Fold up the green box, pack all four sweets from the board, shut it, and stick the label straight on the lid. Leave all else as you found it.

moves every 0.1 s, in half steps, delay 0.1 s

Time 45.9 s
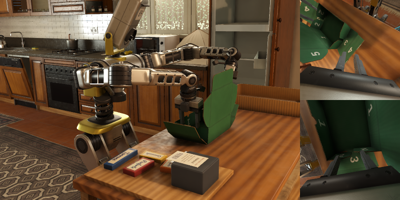C515 R542615582507598519582505443062e475551539 L597603662468584455517551584025e557555727

Re509506506 L521586516
L508564502500500498500
L491538476
L476520457500502498500
L469506451498504498500
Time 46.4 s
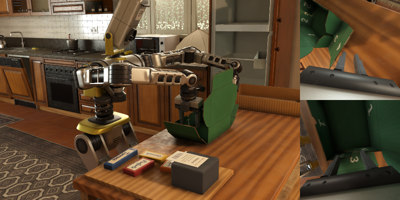C515 R542615582507598519582505443062e475550540 L598617661469584455519552584025e557558726

L469496451496508497500
L467480449495516493500
L463468440492526488533
L452478423489532486500
R499532494 L444498410489532484500
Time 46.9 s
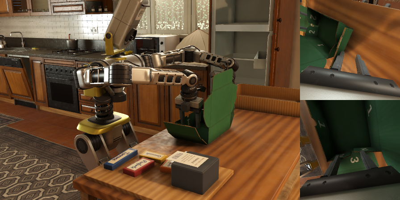C515 R543615582507598518582505442062e475550540 L588611648468584456535554577051e558557726

L450508413494522480500e514488468
L458518424502512478500
L472522446509502473500
L483518462510498469496
L491516476512498472500
